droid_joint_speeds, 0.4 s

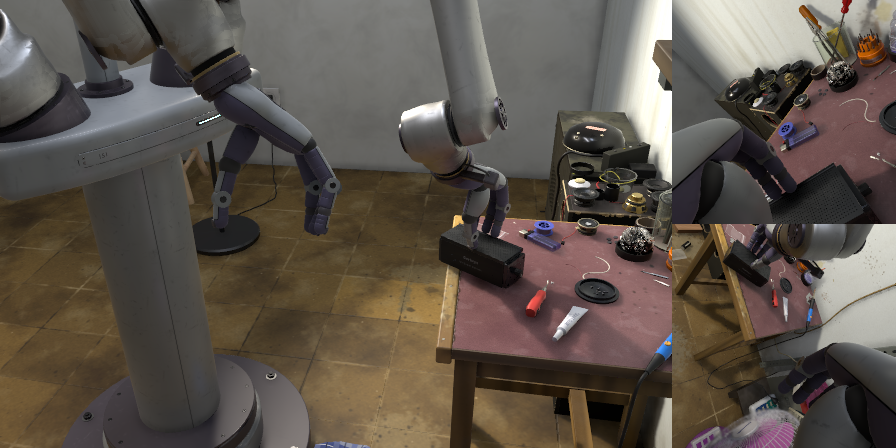R joints -8 40 134 -150 23 88, 464 -92 256, 17 -38 -91, 56 80 -23, 90, tips 17 -2 137, 27 104 138, 6 104 138, -17 105 134. L joints 6 72 81 99 -61 -30, 508 319 68, 2 5 -100, -1 -100 -5, 35, tips 14 -25 137, 25 -75 138, 5 -78 138, -13 -69 134. Camera 974 -517 606, -61 63 -48, 74 67 -4

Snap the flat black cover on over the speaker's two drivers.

[0.00, 0.00, 0.00, 0.00, 0.00, 0.00, 0.15, 0.000, 0.000, 0.000, 0.000, 0.000, 0.000, 0.000, 0.000, 0.000, 0.000, 0.000, 0.000, -0.01, -0.03, 0.02, 0.01, 0.00, 0.00, 0.81, 0.000, 0.000, 0.000, 0.000, 0.000, 0.000, 0.000, 0.000, 0.000, 0.000, 0.000, 0.000]
